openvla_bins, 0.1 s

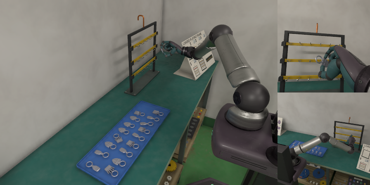R 153 -278 1310, -90 39 22, -37 -92 11, 17, tips 17 25 107, 18 68 108, 6 45 62, -10 43 56, -22 42 51. Base. Camera 1496, -1 -84 -54

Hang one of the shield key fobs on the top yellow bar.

130 118 134 111 135 145 5 128 128 128 128 128 128 128 128 128 128 128 128 128 128 128 128 128 128
